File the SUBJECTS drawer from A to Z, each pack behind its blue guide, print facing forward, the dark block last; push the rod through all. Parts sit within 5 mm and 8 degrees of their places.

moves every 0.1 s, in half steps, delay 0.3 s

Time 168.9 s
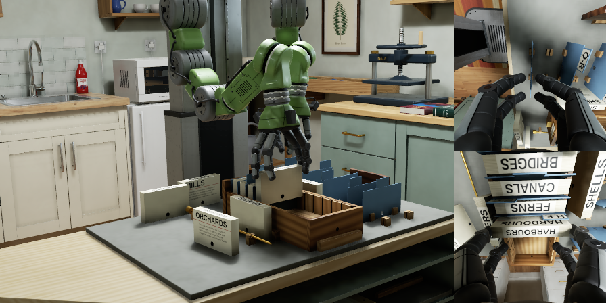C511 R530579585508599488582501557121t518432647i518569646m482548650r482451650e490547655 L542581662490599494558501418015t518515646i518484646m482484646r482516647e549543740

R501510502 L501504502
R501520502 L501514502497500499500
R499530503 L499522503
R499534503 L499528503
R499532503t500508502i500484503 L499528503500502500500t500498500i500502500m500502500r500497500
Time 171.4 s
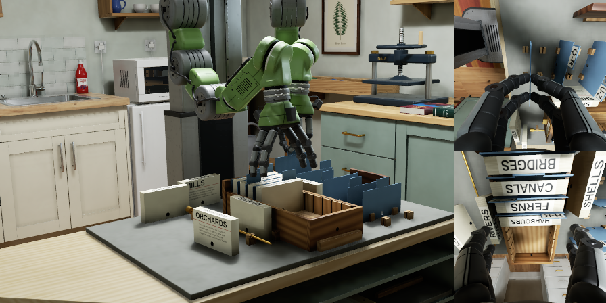C511 R530577585508599488582501557126t518426647i518574647m482574647r482426647e491547654 L545579656490599493557500418000t518506646i518493646m482493646r482506647e550542732

L499500503
hold
hold
hold
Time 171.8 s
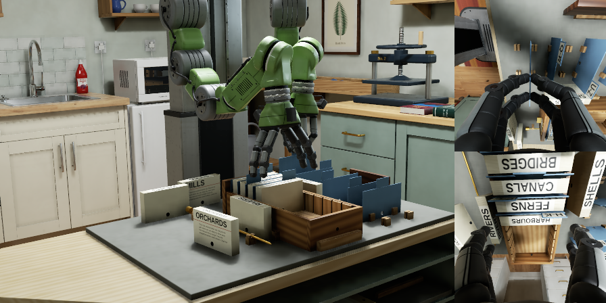C511 R530577585508599488582501557126t518426647i518574647m482574647r482426647e491547654 L546579653490599494557500418000t518506646i518493646m482493646r482506647e550542731

hold
L499502503
L500502504
hold
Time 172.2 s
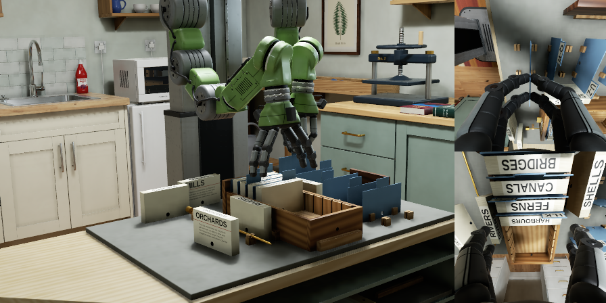C511 R530577585508599488582501557126t518426647i518574647m482574647r482426647e491547654 L546579653490599493557500418000t518506646i518493646m482493646r482506647e550542731

L501502502
hold
hold
hold
B500495500
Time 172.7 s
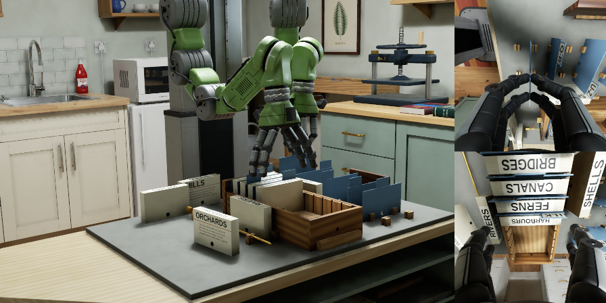C511 R530577585508599488582501557126t518426647i518574647m482574647r482426647e491547654 L546579653490599493557500418000t518506646i518493646m482493646r482506647e550542731

B500486500
B500476500
B500466500
B500458500
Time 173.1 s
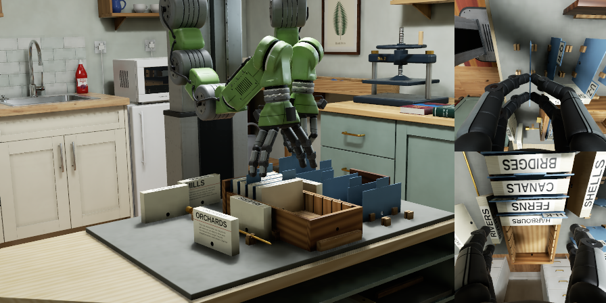C511 R529577584507599487582501557126t518426647i518574647m482574647r482426647e489547653 L545579652490599493557500418000t518506646i518493646m482493646r482506647e548542729

B500452501
B500447501
B500443500
B500441500
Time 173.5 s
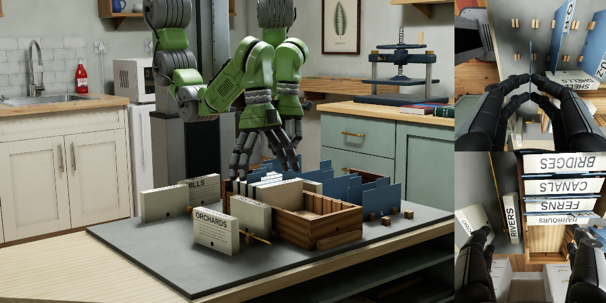C511 R514577574508599488582501557126t518426647i518574647m482574647r482426647e474547643 L530579642490599493557500418000t518506646i518493646m482493646r482506647e534542719

B500441500
B500443501
B500446501
B500451500
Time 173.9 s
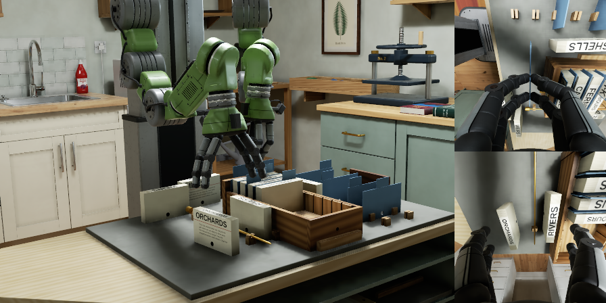C511 R496577561508599488582501557126t518426647i518574647m482574647r482426647e459547632 L512579629490599493557500418000t518506646i518493646m482493646r482506647e518542709

B500458500
B500465500
B500474500
B500484500
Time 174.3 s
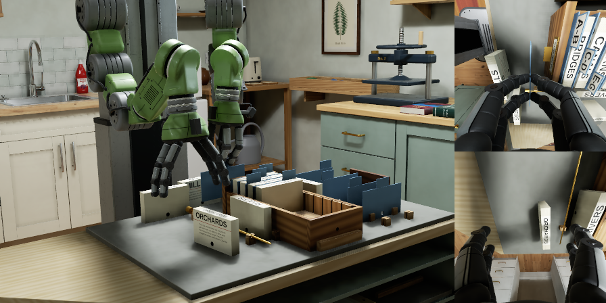C511 R477577548508599488582500557126t518426647i518574647m482574647r482426647e440547619 L493579616491599493557500418000t518506646i518493646m482493646r482506647e499542695

hold
hold
hold
Lt500493497m500513495r500485493
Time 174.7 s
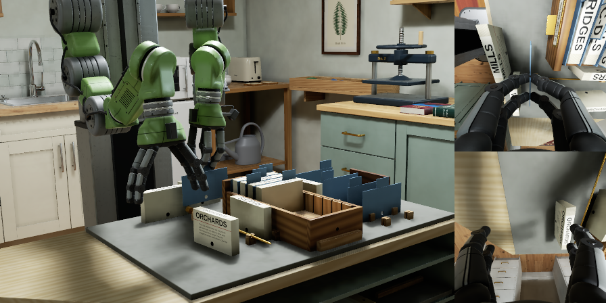C511 R468578541508599488582500557126t518426647i518574647m482574647r482426647e431546612 L484579610491599494557500418000t518506646i518493646m482493646r482506647e490542690

hold
hold
hold
hold
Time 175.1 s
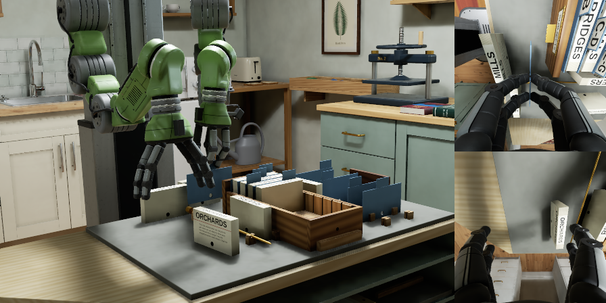C511 R470577543508599488582501557126t518426647i518574647m482574647r482426647e431546613 L486579611490599493557500418000t518506646i518493646m482493647r482506647e490542690

hold
hold
L499494503
L498482501
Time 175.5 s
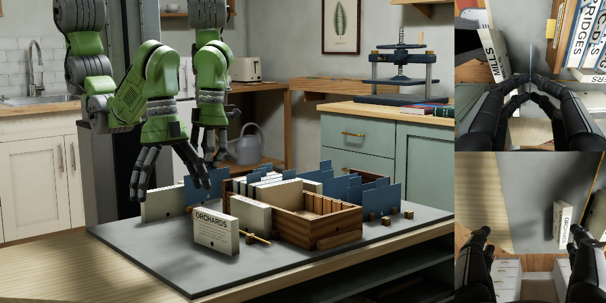C511 R470577543508599488582501557126t518426647i518574647m482574647r482426647e431546613 L485579611490599493557500418000t518506646i518493646m482493647r482506647e490542690

L506462499
L518442496
L540426485499500503500
L561422474498500504500
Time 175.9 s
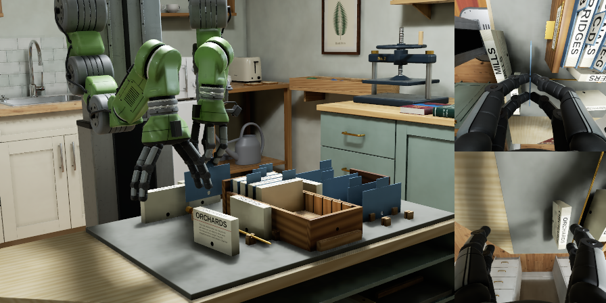C511 R470577542508599488582501557126t518426647i518574647m482574647r482426647e431546613 L485576611490599493557500418000t518506646i518493646m482493647r482506647e490541690

L582432461498500504500
L595446453496500505500
L602458451496500505500
L603472450495500503500
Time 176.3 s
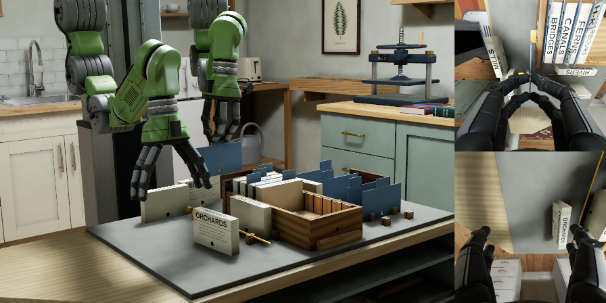C511 R470577543508599488582501557126t518426647i518574647m482574647r482426647e431546613 L495560605488599492557500418000t518506646i518493646m482493647r482506647e492530684

L602492451495500503500
L596512457495500503500e547484443
L578536466e535496457
L556554477496500500500
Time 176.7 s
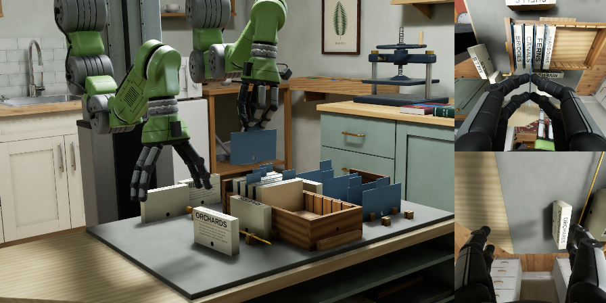C511 R470577542508599488582501557126t518426647i518574647m482574647r482426647e431546613 L517552594484598490557501418000t518506646i518493646m482493647r482506647e502520671

L531562490
L512558497m500514494
L502542503
L500520504
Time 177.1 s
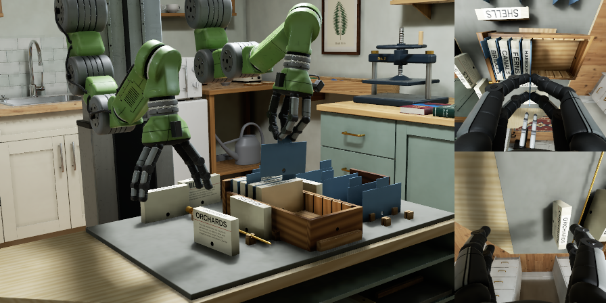C511 R470577542508599488582501557126t518426647i518574647m482574647r482426647e431547613 L532562586482598489557501418000t518506646i518493646m482493647r482506647e512521662

L500508504
L499504503498500501500
hold
hold
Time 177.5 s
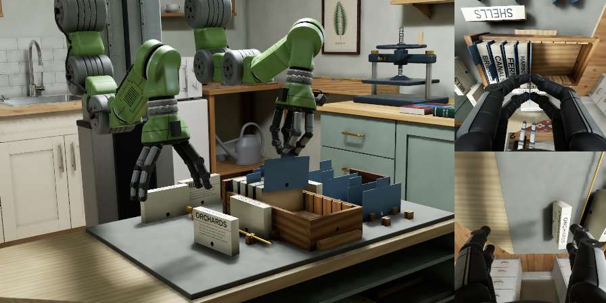C511 R469577543508599488582501557126t518426647i518574647m482574647r482426647e431546613 L533567586483598488557500418000t518506646i518493646m482493647r482506647e512525663

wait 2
L499502506499500503500
L496506505
L496510505499500503500
L498514504499500503500
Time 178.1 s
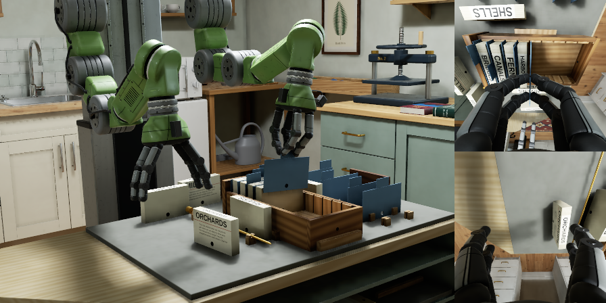C511 R470577542508599488582501557126t518426647i518574647m482574647r482426647e431546613 L533567586482598487557500418000t518506646i518493646m482493647r482506647e512525663

L500518504
L501516506
L504512507
L499510503502500496500
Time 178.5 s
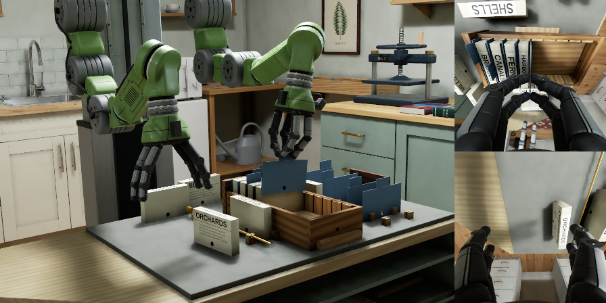C511 R470577543508599488582501557126t518426647i518574647m482574647r482426647e431546613 L532570586480597487557501418000t518506646i518493646m482493647r482506647e512527663

L494510499505500490500
L491510496507500489500
L491510496507500489500
L494506499505500492500
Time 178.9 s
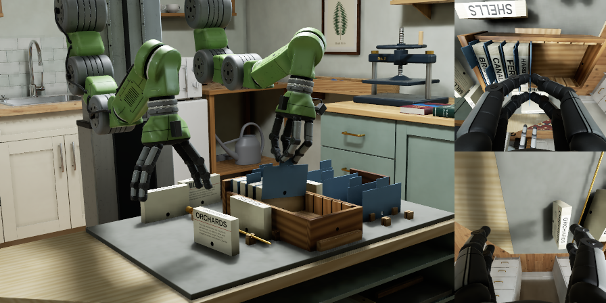C511 R470577543508599488582501557126t518426647i518574647m482574647r482426647e431546613 L532572587481597488557501418000t518506646i518493646m482493647r482506647e512528664

L497504502
hold
hold
hold
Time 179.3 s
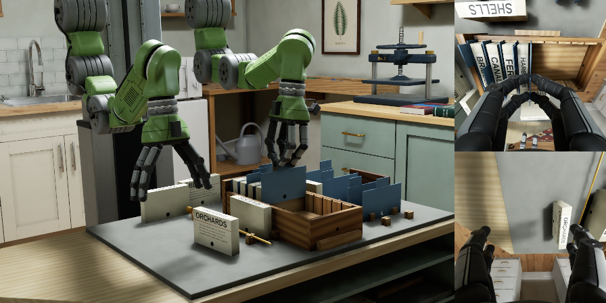C511 R469577542508599488582501557126t518426647i518574647m482574647r482426647e431546613 L530574585488599493557501418000t518506646i518493646m482493647r482506647e509527661

hold
R500500507 L501504502
R499500514 L502510503
R504502533 L500522504
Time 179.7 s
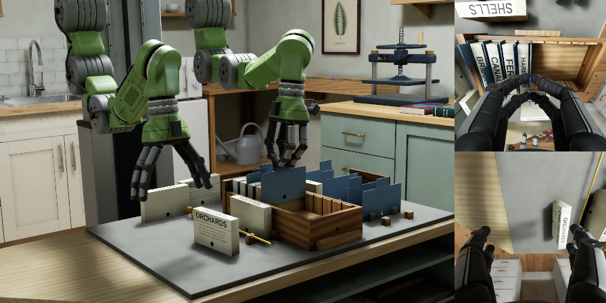C511 R470577543508599488582501557126t518426647i518574647m482574647r482426647e431546613 L530574586488599493557501418000t518506646i518493646m482493647r482506647e509527661

R506506555503498501500 L499532506
R506510586504496502500 L499534503
R507512611505496504500 L499532503t500495498i500508497m500511495r500489495
R509516633505496504500 L499520503t500498499i500503499m500504498r500496498
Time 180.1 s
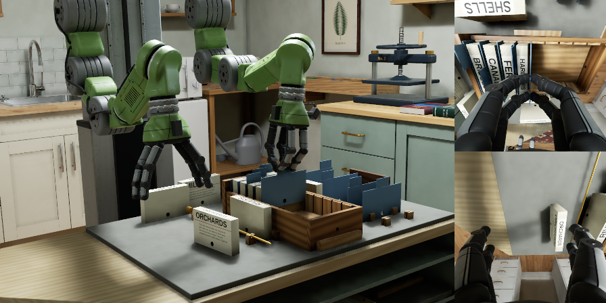C511 R470578547508599488582500557126t518426647i518574647m482574647r482426647e430547615 L530577585488599493557501418000t518506646i518493646m482493647r482506647e509528662

R511518648508496505500 L500510504t500501500i500499500m500499500r500501500
R514518656508494505500 L500504504t500501500i500499500m500499500r500501500
R514518656508494505500 Lt500502500i500498500m500498500r500501500
R514520656508494505500 Lt500502500i500497500m500498500r500502500
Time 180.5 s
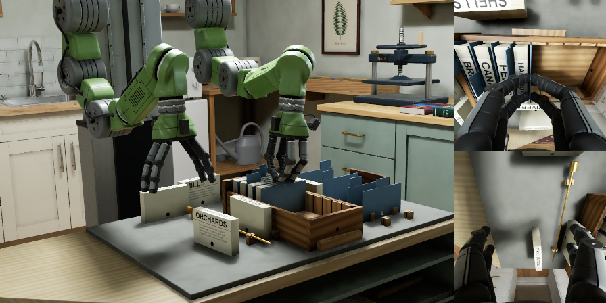C511 R471580572506599491580501560126t518426647i518574647m482574647r482426647e426551629 L530583585488599493557501418000t518507646i518492646m482493647r482507647e509531662

R512520653508494505500 Lt500506500i500492500m500493500r500507499
R511518644508496505500 L500500504i500490501r500507499
R510516630508496505500 L500492504i500489501r500504499
R509512602507496503500 L504476510i500488502r500501500
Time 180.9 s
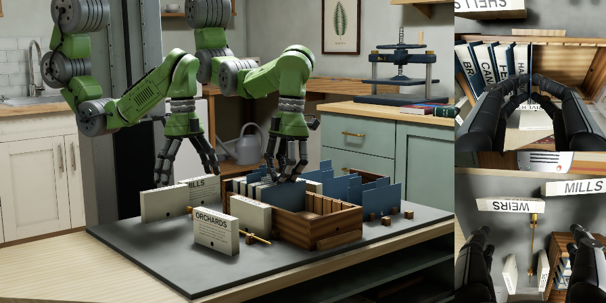C511 R474584605503600495578501563126t518426647i518574647m482574647r482426647e416553646 L530583585488599493557501418001t518510646i518492645m482491647r482510647e509531662

R507510576506498501500 L512462519t500501500i500489502r500501500
R506506548 L527462535501500497500i500498501
R504504526 L543472554502500496500i500503500
R502504511503500501500 L559486576502500496500
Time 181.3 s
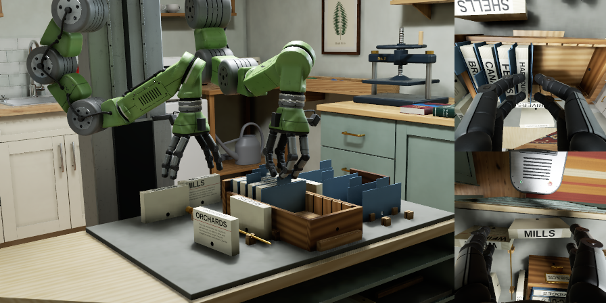C511 R475587629500600498576501565126t518426647i518574647m482574647r482426647e409553651 L530579586488599493557501418016t518514646i518482646m482485647r482515646e509531662

Re478460506 L573496591504500495500
Re478460506 L579500602506500494500i500502500
Re478460506 L584500606506500494500
Re478460506 L585500607506500494500
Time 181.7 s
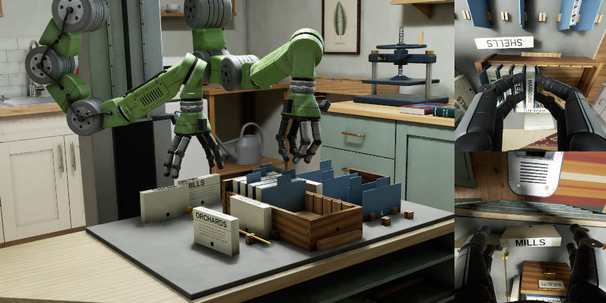C511 R476587634500600500576500565126t518426647i518574647m482574647r482426647e408553651 L541574599491599494557500418016t518515646i518483646m482485647r482516646e511529669

Re478460506 L585500607506500494500
Re478460506 L577502598506500494500
L570502586506500494500
L553502566504502495500
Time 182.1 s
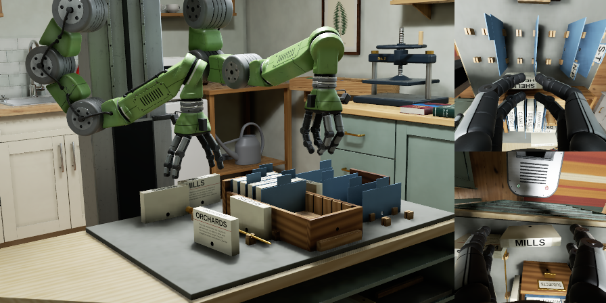C511 R476587634500600500576500565126t518426647i518574647m482574647r482426647e408553651 L559573622495600497557500418015t518515646i518484646m482485647r482516646e513528680

Re478458506 L537502548
Re478458506 L521502527e499506503
Re478458506 L509502511502500499500e496506498
Re478458506
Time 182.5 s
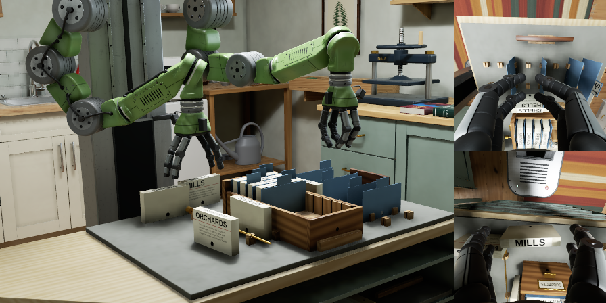C511 R476587634500600500576500565126t518426647i518574647m482574647r482426647e408553651 L572573638499600499557500418015t518515646i518485646m482485647r482516646e515527686

R502500503
hold
L502502503
hold
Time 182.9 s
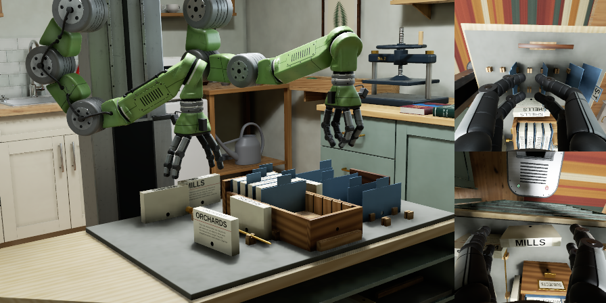C511 R476587634500600500576500565126t518426647i518574647m482574647r482426647e408553651 L574573640499600500556500417015t518515646i518485646m482485647r482516646e516528687

hold
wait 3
R501500497 L499504503500498500500t500506500i500494500m500494499r500505500
R499500491 L492504502500494500500t500511500i500489500m500489499r500511500
R498496473 L472506501500486500500t500516500i500484500m500484499r500516500
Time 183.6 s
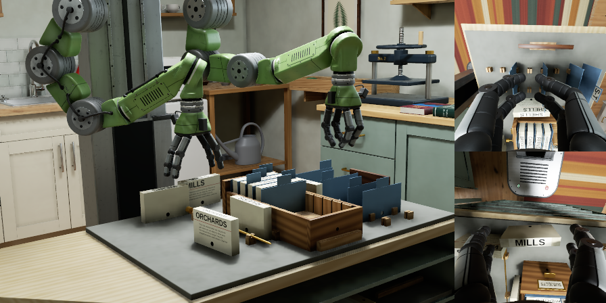C511 R476587634500600500576500565126t518426647i518574647m482574647r482426647e408553651 L574573640499600500556501417015t518515646i518485646m482485647r482516646e516528687

R495492449 L450508498499476498500t500517500i500482500m500482500r500518500
R491486421 L421514497500460500500t500518500i500482500m500481500r500519500
R488482397 L394518495500446500500t500517500i500481500m500481500r500519500
R485478377 L369520494500436500500t500517500i500481500m500481500r500519500
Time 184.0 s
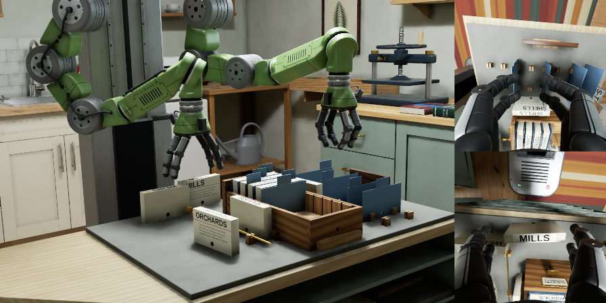C511 R475586629500600500576500565126t518426647i518574647m482574647r482426647e408552651 L569574640499600500563500422040t518529647i518472647m482473646r482528646e514529688

R485476366 L352524493499428503500t500517500i500481500m500481500r500518500
R486474363 L345526492499422503500t500516500i500482500m500482500r500518500
R486474363 L343526493499420503500t500516500i500482500m500482500r500518500e449522550
R485474366 L341526494500420504500t500513500i500485499m500485499r500515499e466514547
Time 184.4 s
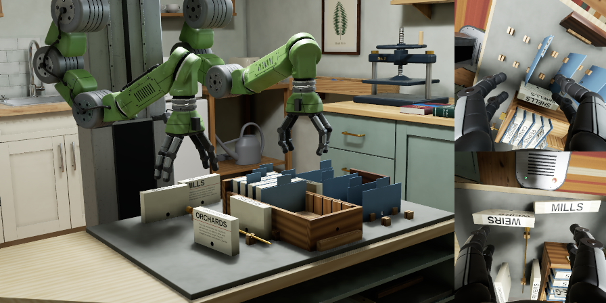C511 R472582602500600501576499565126t518426647i518574647m482574647r482426647e416546645 L540578638501600499592499461091t518554647i518447647m482447647r482553647e497538698

R485476373 L341526494500422504500e483516534
R488480392e514488454 L349526495499426503500t500505500m500496500e494518518
R490482415 L360524495499430503500r500501500
R494486445 L382520495498442504500e503514486
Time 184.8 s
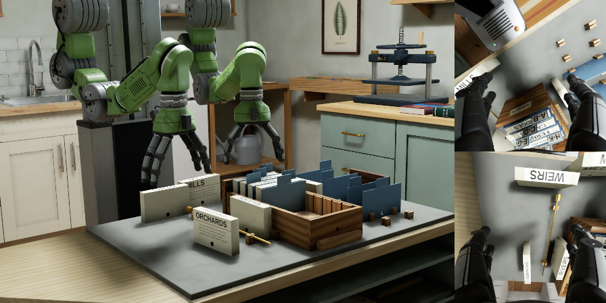C511 R468576573500600501576499565126t518426647i518574647m482574647r482426647e425540630 L506583636501600500598499519126t518571647i518427646m482427646r482573646e488543709

R500492469e499494479 L406516497498454504500e502508480
R501498490 L437510501500470504500m500501500
R502498499 L463506501500482504500
L484504501499492503500
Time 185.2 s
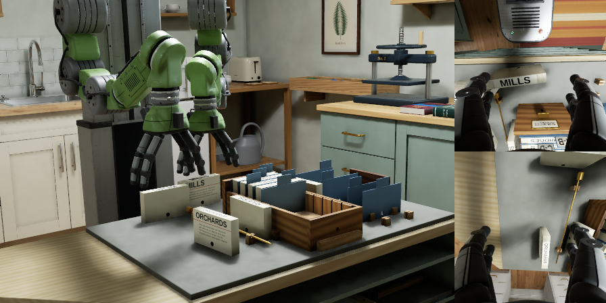C511 R466574559500600501576499565126t518426647i518574647m482574647r482426647e428536622 L483586634502600500583499556126t518574647i518426646m482425646r482574646e489546710

hold
hold
L502504503
hold
